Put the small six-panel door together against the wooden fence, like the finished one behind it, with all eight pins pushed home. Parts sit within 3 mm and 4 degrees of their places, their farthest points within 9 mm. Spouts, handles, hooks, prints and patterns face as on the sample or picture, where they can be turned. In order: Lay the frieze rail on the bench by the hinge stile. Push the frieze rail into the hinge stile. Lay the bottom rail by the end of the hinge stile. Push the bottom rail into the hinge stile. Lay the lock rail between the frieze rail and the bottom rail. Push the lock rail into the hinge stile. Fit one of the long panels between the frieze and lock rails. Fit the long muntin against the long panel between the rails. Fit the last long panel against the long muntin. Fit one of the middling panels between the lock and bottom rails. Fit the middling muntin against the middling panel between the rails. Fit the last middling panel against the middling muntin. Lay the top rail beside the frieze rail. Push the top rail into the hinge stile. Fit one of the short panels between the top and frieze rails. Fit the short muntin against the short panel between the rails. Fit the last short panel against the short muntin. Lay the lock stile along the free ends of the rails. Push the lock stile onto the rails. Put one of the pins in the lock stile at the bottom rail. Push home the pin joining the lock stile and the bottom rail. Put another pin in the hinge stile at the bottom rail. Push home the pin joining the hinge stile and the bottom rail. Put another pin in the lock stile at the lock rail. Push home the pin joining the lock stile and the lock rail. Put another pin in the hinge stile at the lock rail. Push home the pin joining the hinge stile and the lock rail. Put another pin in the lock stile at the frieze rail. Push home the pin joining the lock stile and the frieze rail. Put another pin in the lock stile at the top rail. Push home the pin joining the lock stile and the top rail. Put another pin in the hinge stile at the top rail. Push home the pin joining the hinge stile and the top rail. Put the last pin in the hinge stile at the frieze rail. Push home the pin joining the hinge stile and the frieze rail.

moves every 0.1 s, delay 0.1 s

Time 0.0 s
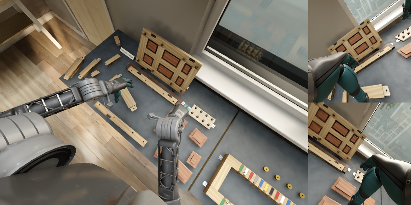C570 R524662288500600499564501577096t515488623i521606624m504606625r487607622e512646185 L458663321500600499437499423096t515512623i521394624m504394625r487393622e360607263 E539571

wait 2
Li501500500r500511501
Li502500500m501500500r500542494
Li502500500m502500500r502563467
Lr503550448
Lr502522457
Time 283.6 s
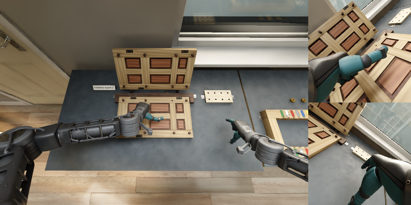C569 R598676278500600500501500600072t515487623i515606624m506543574r490540566e640565204 L486676301500600500470500405000t609459566i520458564m505460564r490462558e389612258 E500569

B500546500
B500551500
B500547500
B501536500
B501519500
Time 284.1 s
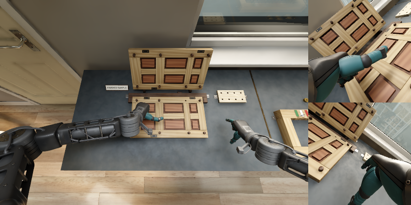C569 R597676278500600500501500600072t515487623i515606624m506543574r490540566e641565204 L485676301500600500470500404000t609459566i520458564m505460564r490462558e390612258 E500569

hold
hold
hold
hold
hold
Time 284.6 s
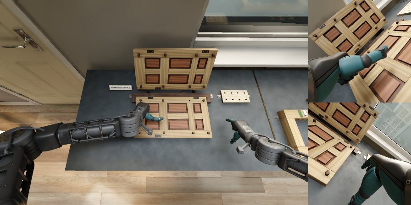C569 R598676278500600500501500600072t515487623i515606624m506543574r490540566e640565204 L486676301500600500470500405000t609459566i520458564m505460564r490462558e389612258 E500569

hold
hold
hold
R499500501500501500500t500501500i500497501
R495500504501504501500t500512502i500483502
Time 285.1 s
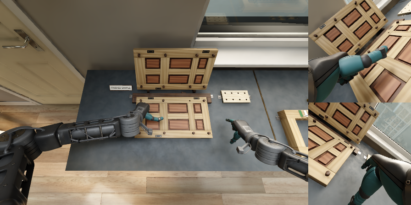C569 R598676278500600500501500600072t515487623i515606624m506543574r490540566e641565204 L486676301500600500470500405000t609459566i520458564m505460564r490462558e390612258 E500569

R490499509502508502500t500513502
R485499514502512502500t500514501i500487500
R481499517503515503500t500511500i500490500
R478498519503517503500t500509500i500488500
R478498520503518503500t500510500i500488500
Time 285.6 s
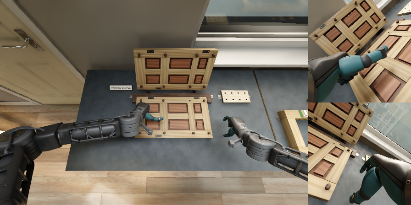C569 R592676284497600504518497598045t515505625i515586625m506543574r490540566e640571209 L486676301500600500470500405000t609459566i520458564m505460564r490462558e390612258 E500569

R478499520503518503500t500510500i500488500
R478499520504518503500t500509500i500493500
R478499520504518503500t500509500i500494500
R478499519503518503500t500510500i500496500
R478498520503518503500t500504499i500493499
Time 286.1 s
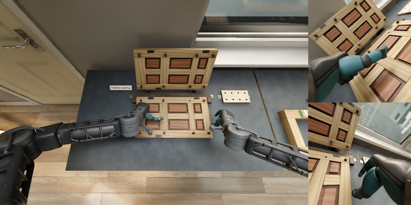C569 R580675295493599512550493586023t515519625i515570626m506543574r490540566e637586222 L486676301500600500470500404000t609459566i520458564m505460564r490462558e390612258 E500569

R477499520503517503500t501516496i502481495m500500497r500500498
R477499520504517503500t500506499i500495499m500501500r500500499
R477499519504518503500t501512497i501492497m500500498r500500498e477525528
R478499519503518503500t500494502i499511503m500500502r500500501
R478498520503518503500
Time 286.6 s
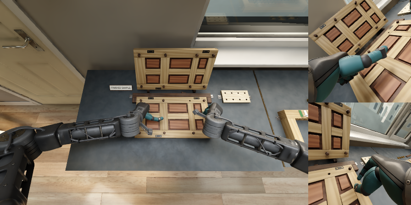C569 R568674306492598520576493564003t515533623i516558623m506544573r490540565e627601236 L486676301500600500470500404000t609459566i520458564m505460564r490462558e390612258 E500569

R478499520503518503500i499509502
R478500520504517503500r500500501
R479501521504516503500
R481502521503515503500
R482503522503514502500e470512520
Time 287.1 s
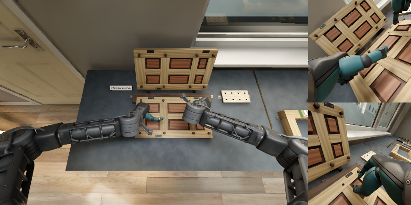C569 R556674317495596529593495536014t515526625i516567625m506544574r490540566e611613248 L486676301500600500470500404000t609459566i520458564m505460564r490462558e390612258 E500569

R484504522503513502500
R485506522502512502500
R487507522502511502500
R488508522502510502500
R489509522502509502500
